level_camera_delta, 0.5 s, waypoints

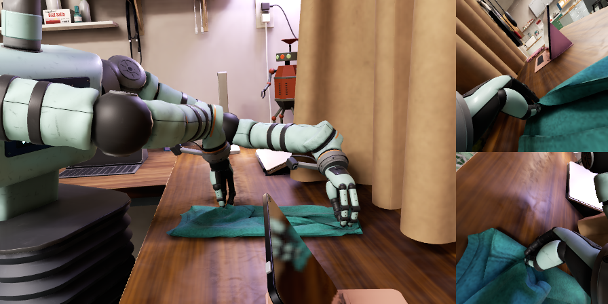R -30 301 836, -3 95 -32, 40 31 86, 0, tips 11 36 103, 18 47 105, 3 49 105. L 207 301 701, -3 94 -34, -21 33 92, 3, tips 13 -33 104, 17 -48 105, 3 -48 105. Base. Camera 1074, -1 21 98, 100 6 0

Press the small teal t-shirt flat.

R502498507517500498521t501485502i500511500m500507500 L499499507519500498517t500511501i501492500m500492500 B500500500
